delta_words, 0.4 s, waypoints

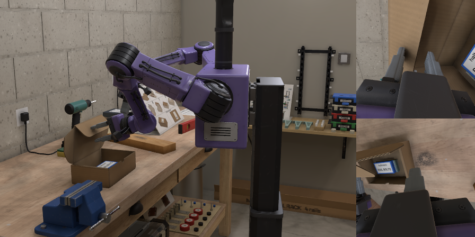R -238 411 1901, -28 93 -26, 31 34 89, 0. L -311 426 1671, -90 30 31, 28 95 -10, 41. Base. Camera 1487, 0 22 98, 100 0 0

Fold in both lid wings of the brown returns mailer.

R right 0 L right 9 up 56 near 3 tipright 1 close 1 B500500500
